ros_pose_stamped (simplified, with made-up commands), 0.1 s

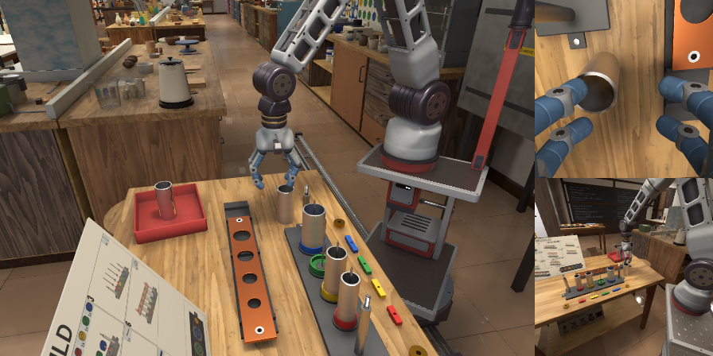R 684 -225 128, 0 -1 -100, 65 -76 0, 56, tips 19 -36 147, 18 36 147, -18 36 146, -18 -36 146. Base. Camera 1343 219 572, -71 -51 -48, -57 82 -2
pose: {position: {x: 0.6844, y: -0.2252, z: 0.1282}, orientation: {x: 0.937, y: 0.349, z: -0.002, w: 0.002}}
gripper: {position: 0.0559}
thumb: {thumb_x: 0.0187, thumb_y: -0.0362, thumb_z: 0.1465}
index: {index_x: 0.0184, index_y: 0.0357, index_z: 0.1465}
middle: {middle_x: -0.0184, middle_y: 0.0360, middle_z: 0.1464}
ring: {ring_x: -0.0184, ring_y: -0.0361, ring_z: 0.1462}
base: {forward: 0.0000, left: 0.0000, turn_left: 0.000}

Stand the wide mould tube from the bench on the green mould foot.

pose: {position: {x: 0.6716, y: -0.2039, z: 0.1232}, orientation: {x: 0.930, y: 0.367, z: 0.000, w: -0.002}}
gripper: {position: 0.0562}
thumb: {thumb_x: 0.0187, thumb_y: -0.0357, thumb_z: 0.1465}
index: {index_x: 0.0184, index_y: 0.0355, index_z: 0.1466}
middle: {middle_x: -0.0184, middle_y: 0.0358, middle_z: 0.1465}
ring: {ring_x: -0.0184, ring_y: -0.0362, ring_z: 0.1462}
base: {forward: -0.0001, left: 0.0000, turn_left: 0.000}
